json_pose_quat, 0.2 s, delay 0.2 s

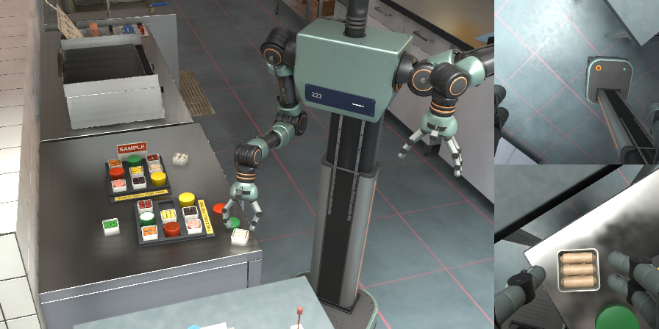R 389 -197 69, 37 10 -92, 28 -96 0, 59, tips 0 -38 146, 12 37 147, -12 37 146. L 314 328 442, 0 0 -100, 0 -100 0, 126, tips 0 75 145, 12 -74 147, -12 -74 147. Base. Camera 1633 475 1226, -74 -39 -55, -47 88 2
{"right": {"position": [0.389, -0.197, 0.069], "rotation": [0.026, -0.971, -0.137, -0.196], "gripper": 0.059, "thumb": [0.000, -0.038, 0.146], "index": [0.012, 0.037, 0.147], "middle": [-0.012, 0.037, 0.146]}, "left": {"position": [0.314, 0.328, 0.442], "rotation": [0.001, 1.000, 0.000, -0.001], "gripper": 0.126, "thumb": [0.000, 0.075, 0.145], "index": [0.012, -0.074, 0.147], "middle": [-0.012, -0.074, 0.147]}, "base": [0.000, 0.000, 0.000]}

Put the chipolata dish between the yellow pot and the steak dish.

{"right": {"position": [0.389, -0.197, 0.038], "gripper": 0.053, "thumb": [0.000, -0.034, 0.146], "index": [0.012, 0.033, 0.147], "middle": [-0.012, 0.033, 0.146]}, "left": {"position": [0.314, 0.327, 0.442]}}
